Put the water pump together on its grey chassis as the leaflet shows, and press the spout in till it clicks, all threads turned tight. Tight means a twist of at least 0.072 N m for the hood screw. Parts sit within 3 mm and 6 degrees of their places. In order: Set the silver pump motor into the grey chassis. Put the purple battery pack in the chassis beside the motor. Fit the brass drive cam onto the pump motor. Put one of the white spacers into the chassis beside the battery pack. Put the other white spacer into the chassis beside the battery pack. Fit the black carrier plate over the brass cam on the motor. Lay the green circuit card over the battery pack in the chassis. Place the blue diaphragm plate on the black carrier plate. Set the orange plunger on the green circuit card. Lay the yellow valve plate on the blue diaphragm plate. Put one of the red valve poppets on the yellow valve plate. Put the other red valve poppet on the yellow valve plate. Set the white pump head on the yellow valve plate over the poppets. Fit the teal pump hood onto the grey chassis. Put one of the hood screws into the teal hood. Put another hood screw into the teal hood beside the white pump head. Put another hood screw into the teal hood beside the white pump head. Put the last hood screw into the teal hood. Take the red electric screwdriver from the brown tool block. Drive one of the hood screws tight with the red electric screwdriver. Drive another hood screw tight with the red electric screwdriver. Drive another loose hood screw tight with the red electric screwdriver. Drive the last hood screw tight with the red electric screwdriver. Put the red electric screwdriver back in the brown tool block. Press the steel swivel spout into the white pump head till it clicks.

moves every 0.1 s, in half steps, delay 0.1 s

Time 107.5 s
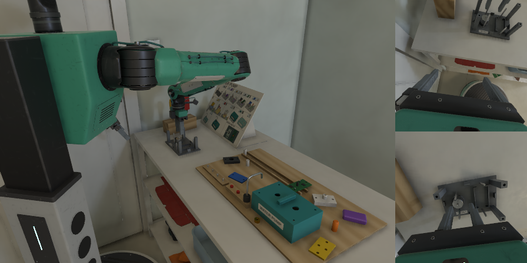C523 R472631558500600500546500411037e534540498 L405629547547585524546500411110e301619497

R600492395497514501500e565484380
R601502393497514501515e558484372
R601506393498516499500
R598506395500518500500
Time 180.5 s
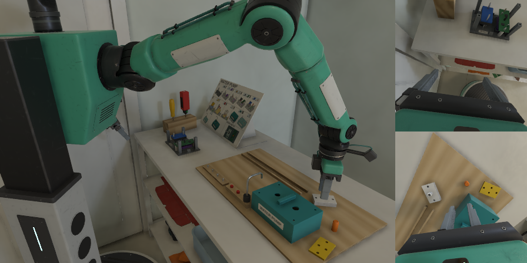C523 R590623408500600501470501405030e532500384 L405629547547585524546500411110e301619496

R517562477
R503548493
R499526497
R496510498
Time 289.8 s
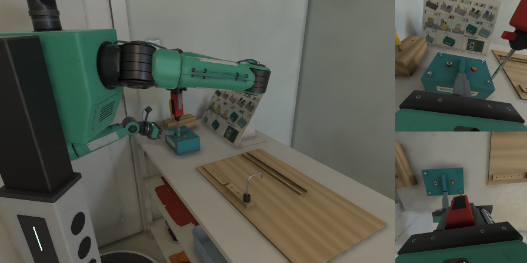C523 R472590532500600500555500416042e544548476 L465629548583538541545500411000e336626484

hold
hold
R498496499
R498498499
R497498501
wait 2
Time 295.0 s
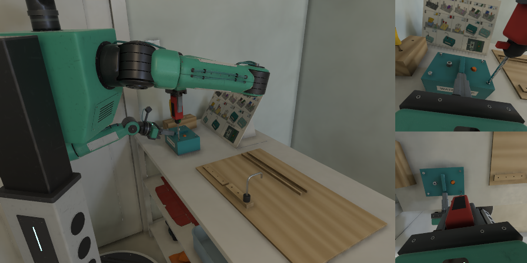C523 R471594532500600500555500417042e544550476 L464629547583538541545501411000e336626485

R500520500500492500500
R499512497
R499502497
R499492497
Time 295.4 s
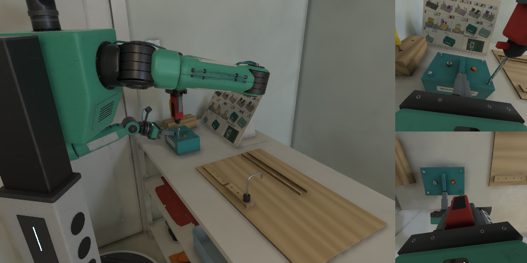C523 R471594532500600499558500419042e544550476 L464629548583538541545500410000e336626485

R501480498
R505468502
R514466508
R544478524500502500500
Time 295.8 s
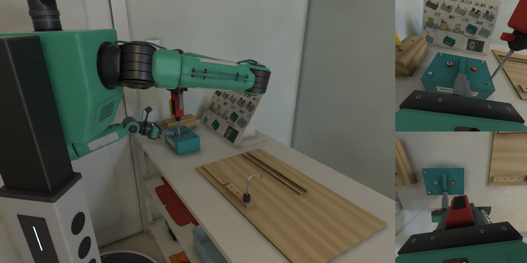C523 R473590532500600500558500419042e544549476 L465629548583538541545500411000e336626485

R574492536500506500500
R582500538
R569500532503504499500
R543506521503504499500
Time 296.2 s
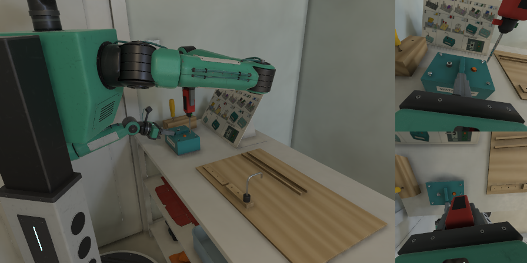C523 R487588539500600499556500417042e547546471 L465629548583538541545501411000e336626484

R521510511
R505508502
R500502500
hold
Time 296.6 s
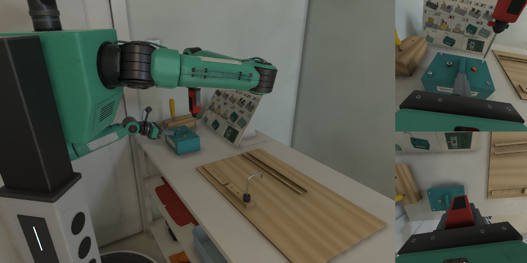C523 R491590541500600500555500416042e548546469 L465629548583538541545500411000e336626484

hold
R498500499
R498502499
R498506499
R498508499
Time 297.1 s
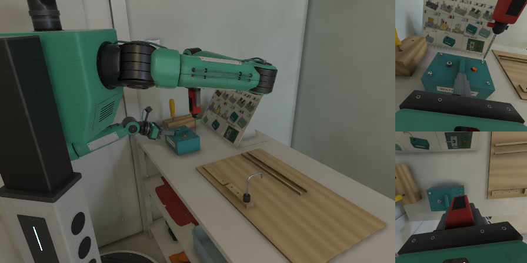C523 R491591541500600500555500416042e548546468 L465629548583538541545500411000e336626484

R498512499
R498514499
R498516499
R498520499
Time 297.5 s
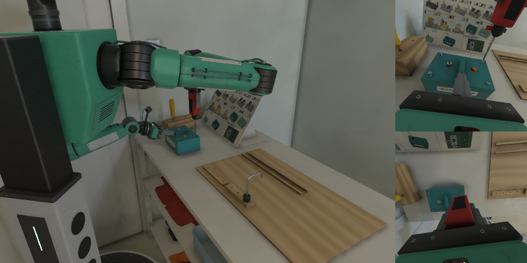C523 R491592541500600500555500416042e548547468 L464629547583538541545501411000e336626484

R500522500
hold
hold
hold
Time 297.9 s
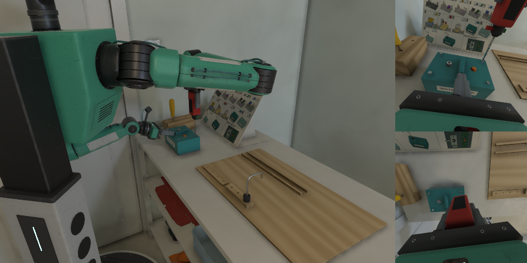C523 R491592541500600500555500416042e548547468 L464629547583538541545501410000e336626485

hold
hold
hold
hold
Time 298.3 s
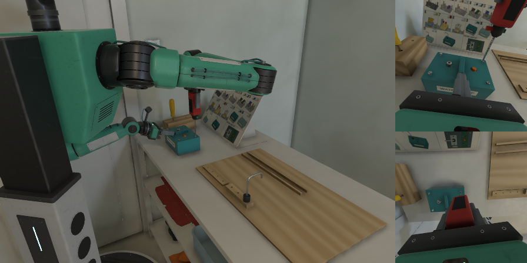C523 R491593541500600500555500416042e548547468 L464629547583538541545501411000e336626485

hold
hold
R498520499
hold
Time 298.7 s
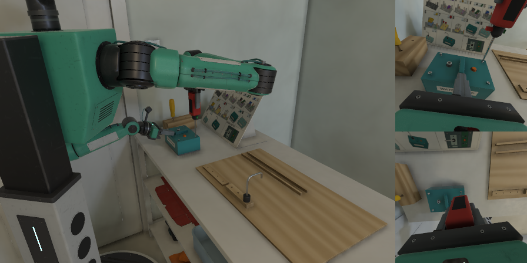C523 R491593541500600500555500416042e548547468 L464629547583538541545501411000e336626485

hold
R501520498
hold
hold
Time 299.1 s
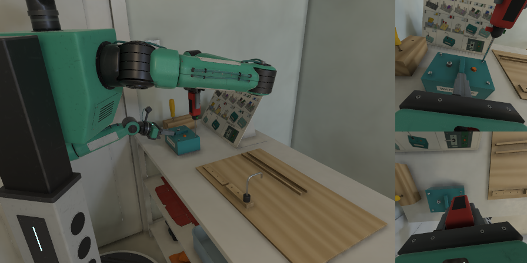C523 R491593541500600500555500416042e547547468 L464629547583538541545500411000e336626485

R498520499
hold
hold
hold
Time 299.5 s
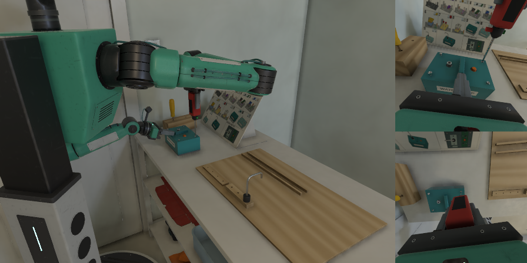C523 R491593541500600500555500416042e547547468 L464629547583538541545501411000e336626485

hold
hold
hold
hold
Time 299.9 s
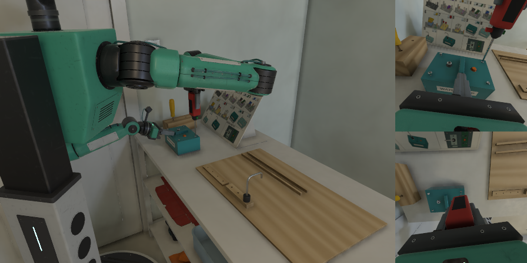C523 R491593541500600500555500416042e547547469 L464629547583538541545500411000e336626485

hold
R500518500
hold
R498518499
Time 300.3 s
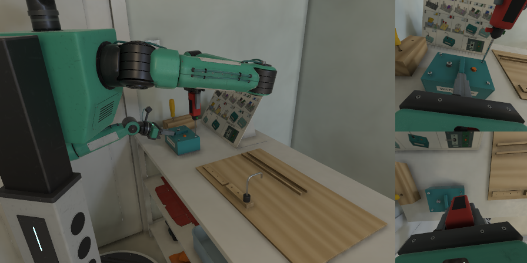C523 R491593541500600500556500417042e548547468 L464629547583538541545501411000e336626485

hold
hold
R500520500
hold
hold
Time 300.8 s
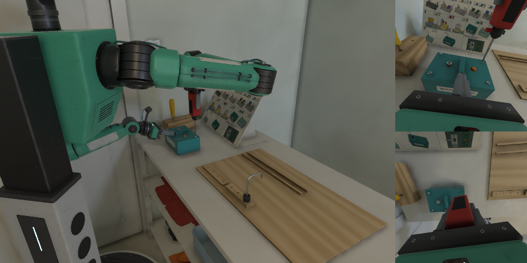C523 R491593541500600500556500417042e547547468 L464629547583538541545501411000e336626485

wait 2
R498520499500498500500
R498518499500494500500
R499510497500494500500
R501500498
